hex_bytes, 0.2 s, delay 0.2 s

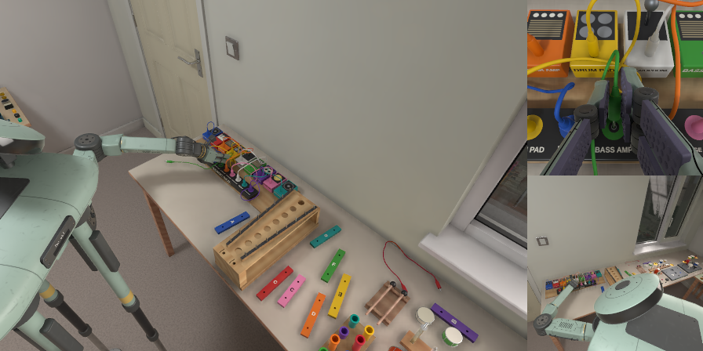R -195 1034 1183, 55 67 49, 67 0 -75, 11. Base. Camera 1108, -1 70 72, 100 1 0

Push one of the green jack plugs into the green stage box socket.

7DF7FC7A58037E6804F25800800800
